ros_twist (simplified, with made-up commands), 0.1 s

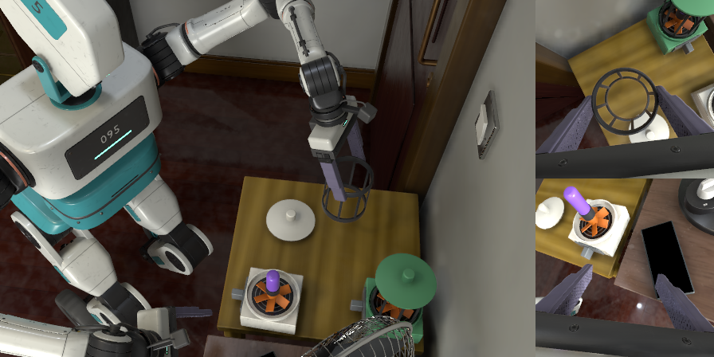R 552 -160 112, 13 57 -81, 68 -65 -35, 100. L 561 271 195, 33 8 -94, 23 -97 0, 96. Base. Camera 871 -372 1145, -37 45 -81, 77 64 1

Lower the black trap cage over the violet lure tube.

right_twist: {linear: {x: 0.000, y: 0.000, z: 0.000}, angular: {x: 0.00, y: 0.00, z: 0.00}}
right_gripper: {position: 0.100}
left_twist: {linear: {x: 0.001, y: -0.171, z: 0.153}, angular: {x: 0.01, y: 0.01, z: 0.11}}
left_gripper: {position: 0.086}
cmd_vel: {linear: {x: 0.000, y: 0.000}, angular: {z: 0.00}}
